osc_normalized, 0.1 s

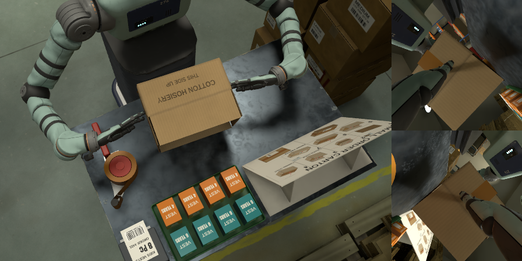R 473 -234 964, 77 63 -12, -62 78 10, 27, tips 47 87 62, 22 120 82, 2 134 79. L 509 149 964, 64 -75 -12, 75 66 -11, 26, tips 47 -87 62, 22 -120 82, 4 -132 82. Base. Camera 912 -281 2092, -32 19 -93, 46 89 2

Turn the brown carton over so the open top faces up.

[0.023, -0.015, 0.020, -0.012, -0.137, 0.003, 0.38, 0.000, 0.000, 0.000, 0.000, 0.000, 0.000, 0.001, -0.007, 0.008, 0.024, -0.016, 0.019, -0.014, -0.142, -0.007, 0.40, 0.000, 0.000, 0.000, 0.000, 0.000, 0.000, 0.000, 0.000, 0.000, 0.000, 0.000, 0.000]
